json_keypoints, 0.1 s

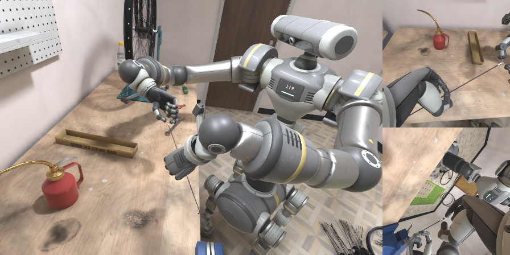R 599 -168 1093, 35 88 -32, -90 23 -37, 5, tips 14 27 91, 15 52 92, 5 37 62, -8 34 55, -18 33 50. L 644 -54 1045, -59 -32 -74, -79 42 45, 0, tips 14 -33 91, 16 -43 92, 6 -37 57, -8 -34 51, -18 -34 47. Camera 938 215 1413, -64 -55 -54, -71 69 13
{"right": {"points": [557.4, -273.5, 1131.1, 610.6, -170.5, 1097.8, 588.3, -164.9, 1088.7], "thumb": [14.5, 27.3, 90.6], "index": [15.1, 52.4, 92.2], "middle": [5.3, 36.8, 62.3], "ring": [-8.0, 33.7, 55.0], "little": [-17.8, 33.1, 50.4]}, "left": {"points": [715.3, -15.7, 1134.4, 636.6, -49.9, 1049.9, 652.4, -58.3, 1041.0], "thumb": [14.1, -33.3, 90.6], "index": [15.9, -43.1, 91.8], "middle": [5.5, -36.6, 57.4], "ring": [-8.2, -34.4, 50.9], "little": [-18.1, -33.9, 46.5]}}

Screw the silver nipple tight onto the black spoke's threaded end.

{"right": {"points": [556.2, -273.3, 1130.9, 607.0, -168.2, 1100.5, 590.2, -168.0, 1083.0], "thumb": [14.4, 27.4, 90.6], "index": [14.7, 52.5, 92.1], "middle": [5.2, 36.9, 62.4], "ring": [-8.0, 33.8, 54.8], "little": [-17.2, 32.9, 49.9]}, "left": {"points": [715.3, -15.7, 1134.3, 636.6, -50.0, 1049.8, 652.4, -58.3, 1040.9], "thumb": [13.8, -35.3, 89.6], "index": [16.3, -40.8, 90.4], "ring": [-8.3, -34.6, 51.1], "little": [-17.9, -33.9, 46.5]}}
